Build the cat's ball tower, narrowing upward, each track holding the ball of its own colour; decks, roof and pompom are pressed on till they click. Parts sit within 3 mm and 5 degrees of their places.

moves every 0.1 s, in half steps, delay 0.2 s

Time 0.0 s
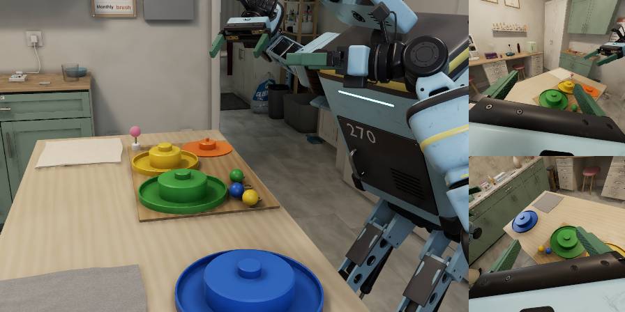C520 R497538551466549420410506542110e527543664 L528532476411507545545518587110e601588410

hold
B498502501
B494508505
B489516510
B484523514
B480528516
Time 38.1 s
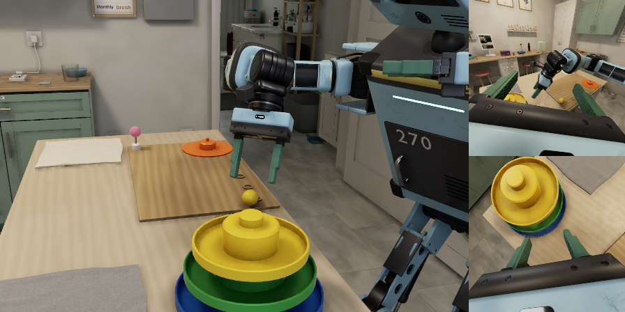C520 R508585464484587453405500532064e503552562 L563532458407507536536518591110e643588399

R504534607503502497500
R504534607503500497500
R501538606504500499500
R502544602504502499500e532506601
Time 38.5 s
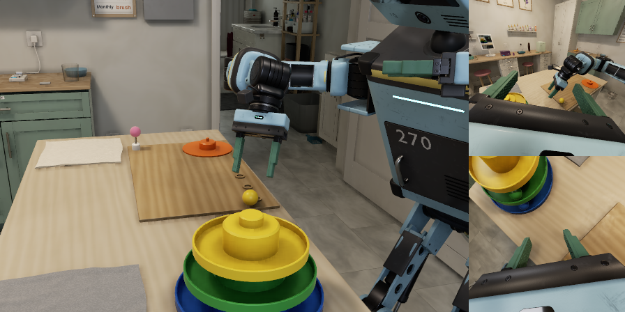C520 R509592488484587454406500533064e502556585 L563532458407507536536518591110e643588399

R502548591
R501544564
R500538534
R500524513
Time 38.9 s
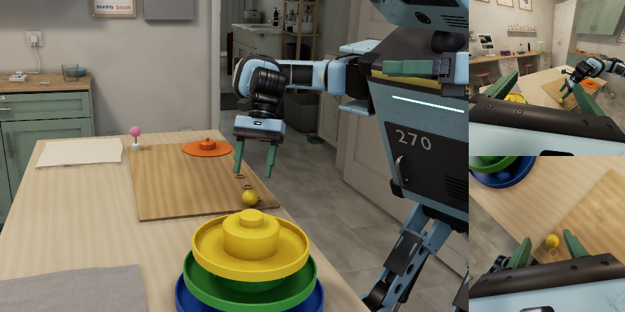C520 R509600507484588456406500534064e509558608 L563532458407507536536518591110e643588399

hold
R500500500
hold
hold
hold
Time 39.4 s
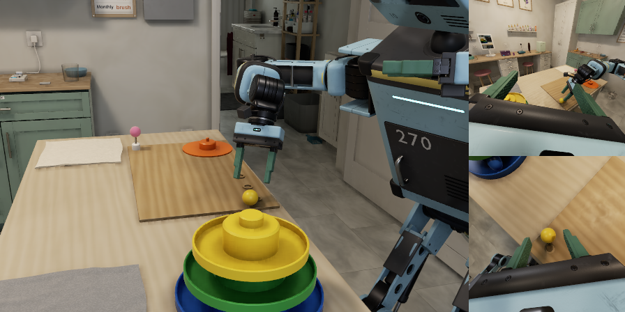C520 R509605512484588456406500534064e511559613 L563532458407507536536518591110e643588399

R499514498
R498530494502500499500
R497542493
R498546490
R499538492
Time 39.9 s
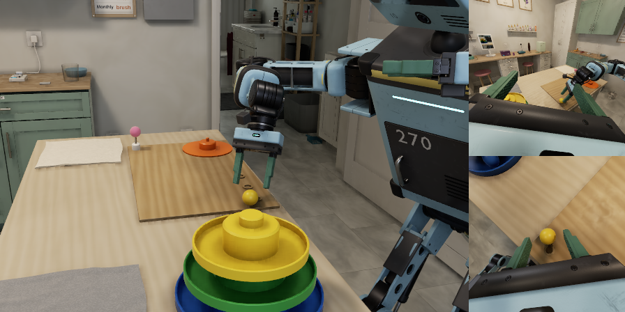C520 R509610511485589457406500534064e511561612 L563532458407507536536518591110e643588399

R499526496500500500460
R499514498500500500460
R500506500500500500460
hold
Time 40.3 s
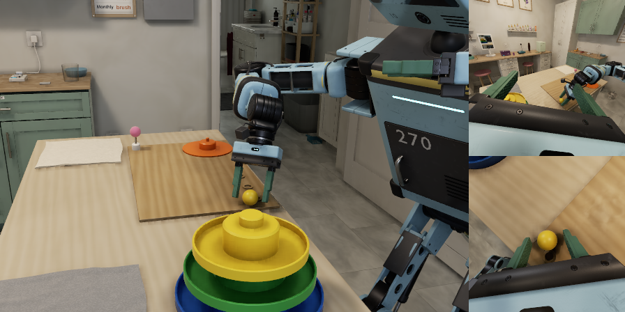C520 R508617510485589457406500533056e511564610 L563532458407507536536518591110e643588399

hold
hold
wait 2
R499478492
R500454478e488482479
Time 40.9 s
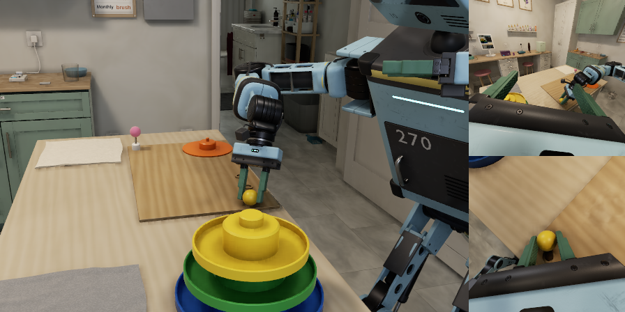C520 R508618510485589457406500533036e511564610 L563532458407507536536518591110e643588399

R502440454498500501500e479478455
R503434435496500501500
R502434420496498501500
R502438414496498501500
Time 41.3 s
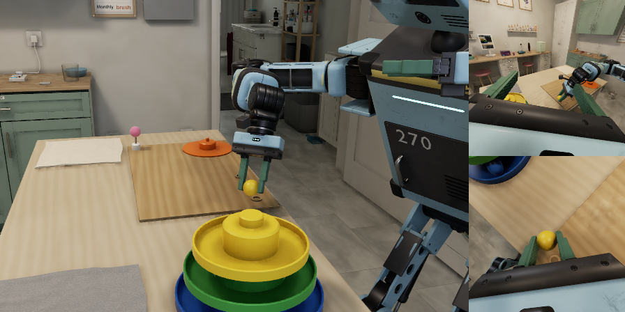C520 R509607502484588456406500534036e508561605 L563531458407507536536518591110e643588399

R505442411494498502500
R504444409493498503500
R504448409494498502500e491474414
R504448409494498502500
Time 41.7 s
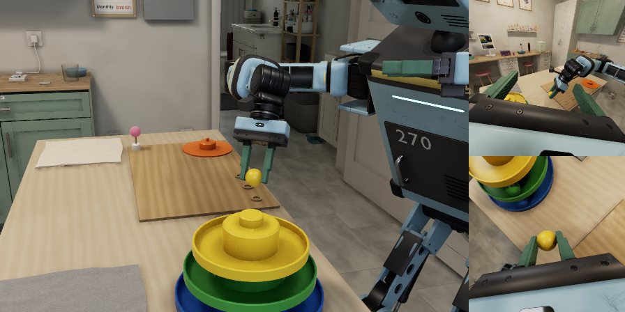C520 R510594483484587453405500532036e503558586 L563532458407507536536518591110e643588399

R502450409494498502500
R502454414
R503466433496500501500
R504478454
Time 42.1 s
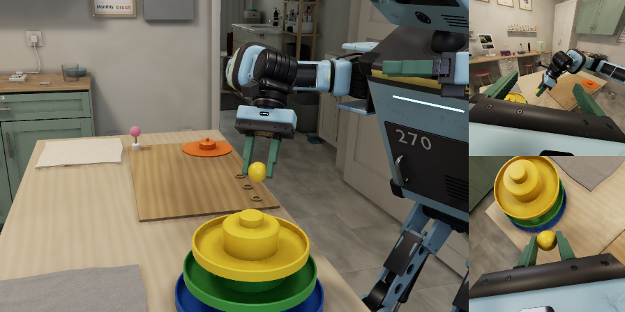C520 R511582463484585450405500531036e502553567 L563532458407507536536518591110e643588399

R500490478
hold
R500500500
hold
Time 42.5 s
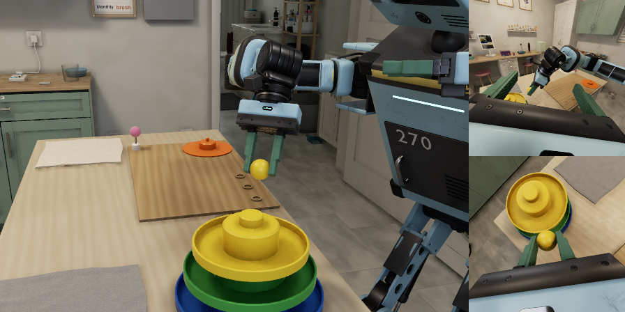C520 R511578455483584448405500531036e504550556 L563532458407507536536518591110e643588399

R500502496
R502504478
R503510456
R502526437501498502500
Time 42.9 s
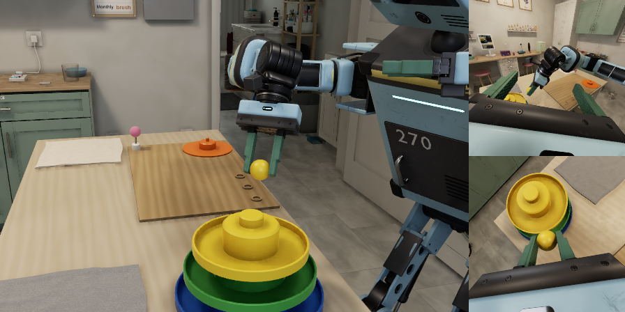C520 R511578454484584448405500531036e504550556 L563532458407507536536518591110e643588399

R503542433
R502556454500500500500
R500562483
R499550498
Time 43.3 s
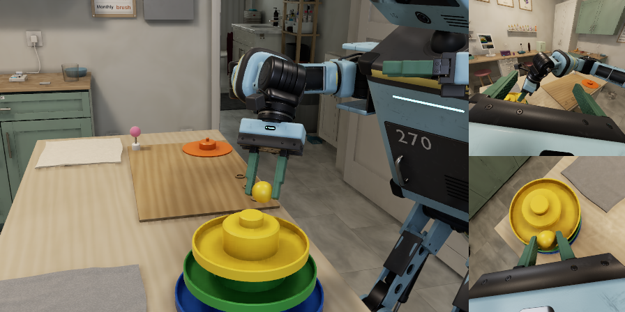C520 R512585441484584449405500530036e507552545 L563532458407507535536518591110e643588399

R499532503e499510503
R501514502
R502504499
hold
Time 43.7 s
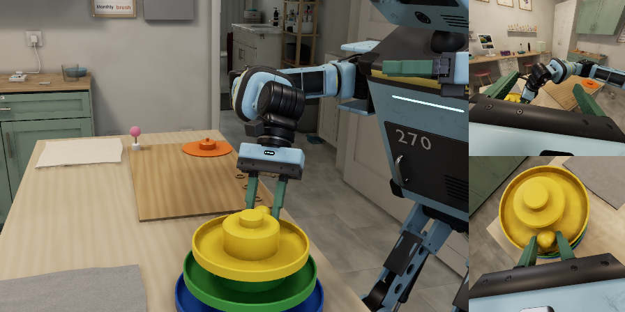C520 R512595440484584449405500530036e507558543 L563532458407507536536518591110e643588399

R500500500
R500500500500500500516
hold
hold
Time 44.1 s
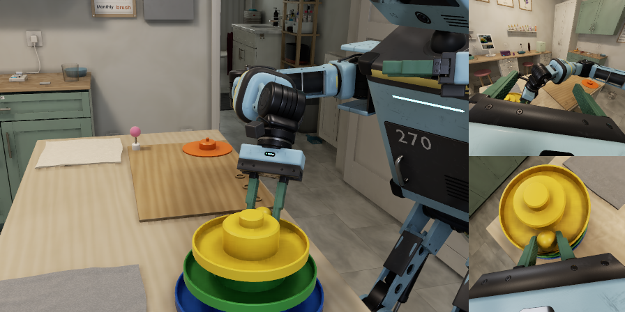C520 R512595440484584449405500530036e507558544 L563532458407507536536518591110e643588399

hold
R501496502
R500476506
R499454520
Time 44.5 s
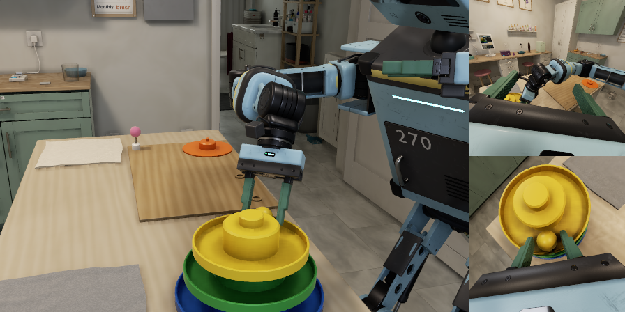C520 R512595440484584449405500530052e507558544 L563532458407507536536518591110e643588399

R496450551500502500500
R489460583502506499528
R482476601502512499500
R479490608502518499500
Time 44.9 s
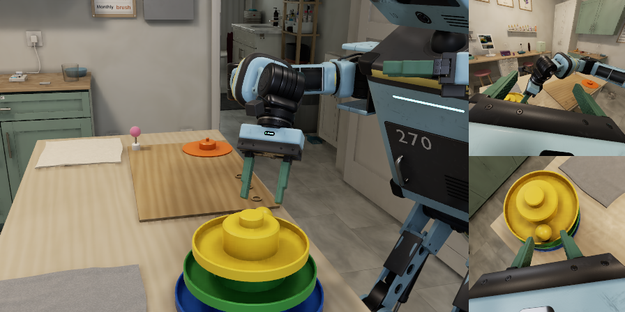C520 R511586448483584449405500531055e506554548 L563532458407507536536518591110e643588399

R479500610502522499500e489496600
R479506610502522499500e495498600
R478510611502524499500e502502597
R477510609502524499500e509502597
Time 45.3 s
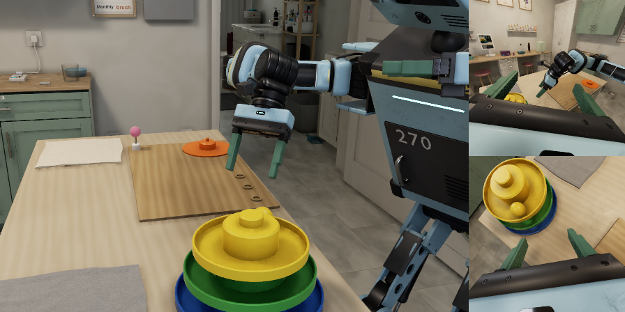C520 R507584472476584452410500544080e502552569 L563532458407507536536518591110e643588399

R477510609502524499500
R478512611502524499500
R478510611502524499500
R479510610502524499500
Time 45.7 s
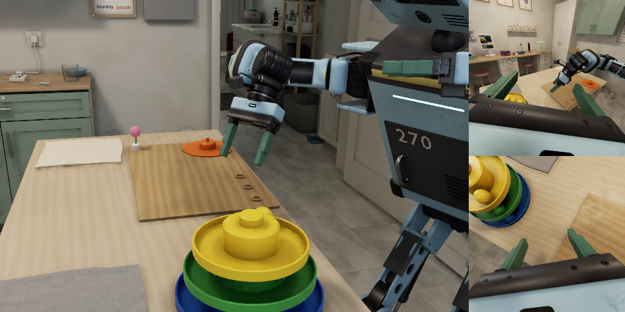C520 R502586493469585457418500558080e503553591 L563532458407507536536518591110e643588400

R479510610501524497500
R479508608501524497500
R477508609502524499500
R477510609502524499500
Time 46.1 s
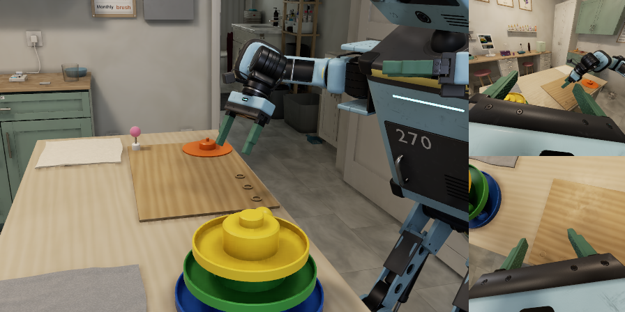C520 R497588520461585464432500573080e512554613 L563532458407507536536518591110e643588399

R479510610500524500500
R479510610500524500500
R479508610502524499500e580498570
R479508608502524499500
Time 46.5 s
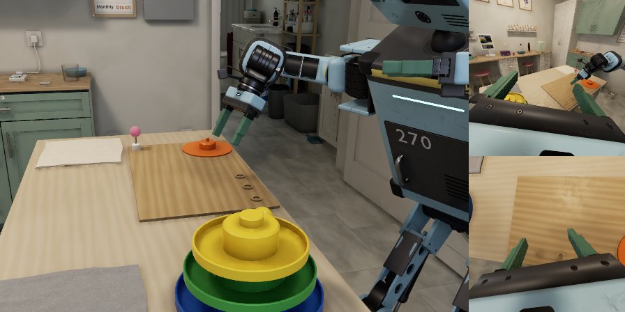C520 R492590542456585471445500583080e527553633 L563532458407507536536518591110e643588399

R479510608500524500500
R479510610500524500500
R479510610502524499500e577496535
R479510608502524499500e571504529
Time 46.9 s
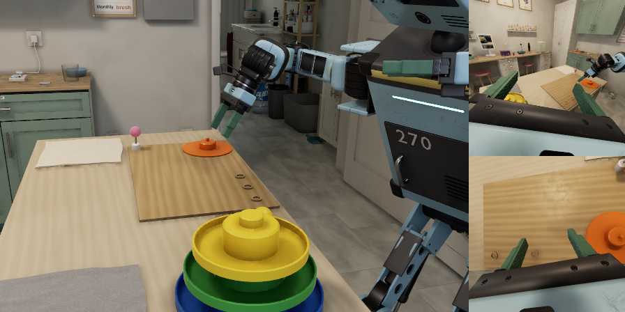C520 R487592569452585481463500593080e545553647 L563532458407507536536518591110e643588399

R477514609500524500500
R479518608500524500500
R480524606502518499500
R479530598502512499500e542504510
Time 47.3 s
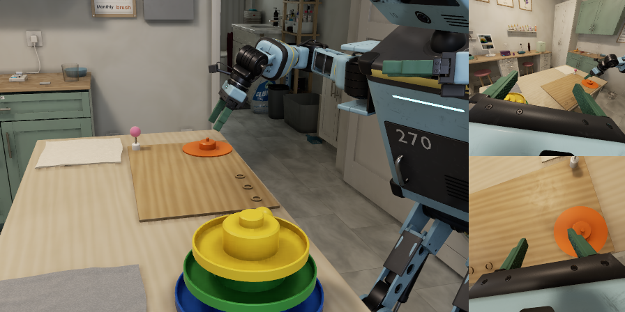C520 R482595594449586490481500598080e562552654 L563532458407507536536518591110e643588399

R483532568500508500500
R487530539
R493518515
hold
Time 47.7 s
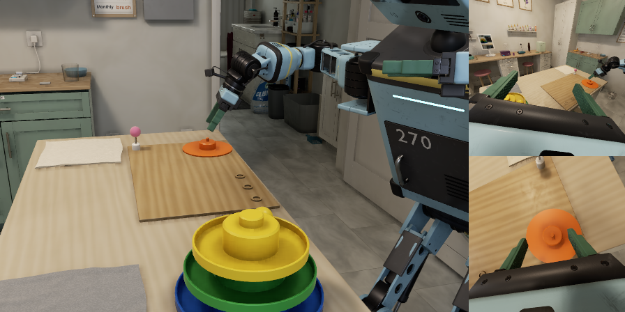C520 R478601611449586494489500599080e571552656 L563531458407507536536518591110e643588399

hold
R497516499
R496536500
R494550500
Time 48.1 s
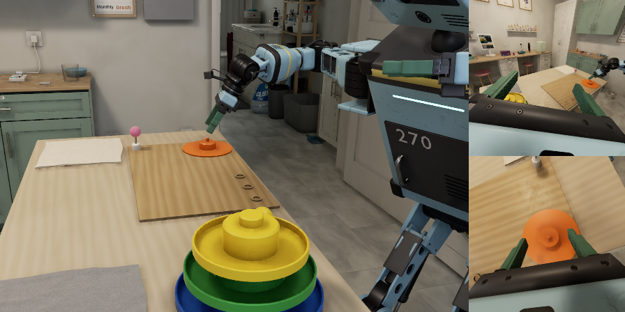C520 R477603613449586495489500599080e571552656 L563532458407507536536518591110e643588399

R492556501500502500500
R494546502e489510498
R496530501500500500461
R497514499
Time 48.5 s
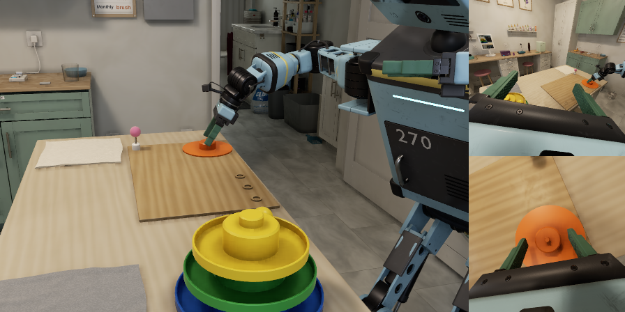C520 R476615613449586495490500599080e568552656 L563532458407507536536518591110e643588399

R500506500
hold
hold
R502482489
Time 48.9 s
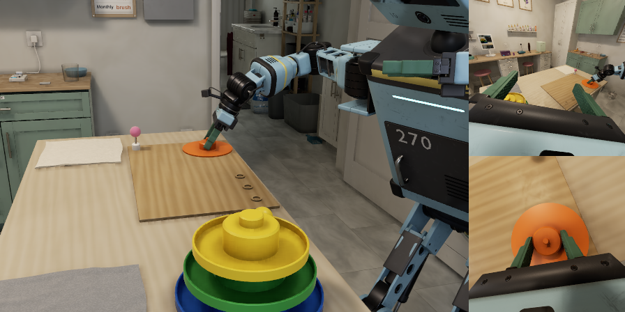C520 R475617613449586495490500599053e567553655 L563532458407507536536518591110e643588399

R503462473
R507452444500498500500
R512452419500494500500
R514458405500488500500e457506488
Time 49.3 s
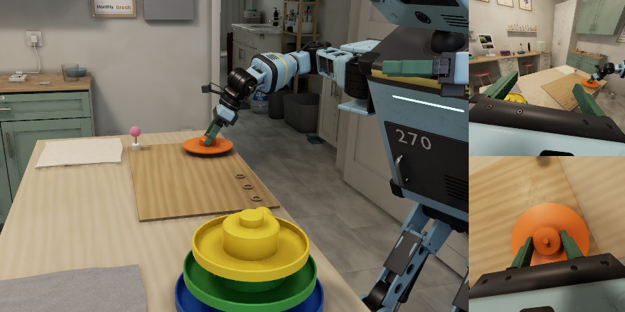C520 R476612609449586495490500599053e567553655 L563532458407507536536518591110e643588399

R514466401500484500500e449512485
R515472398498482501500
R514474396497480499500
R516476396499478498500
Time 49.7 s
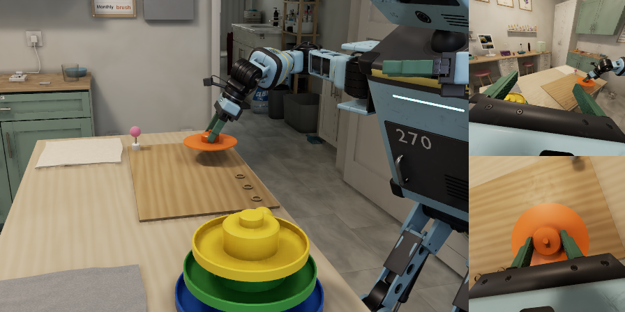C520 R479603588450586490480499598053e558554653 L563532458407507536536518591110e643588400

R516478396500478500500
R514478396500480500500
R516478396500480500500
R516478396500478500500
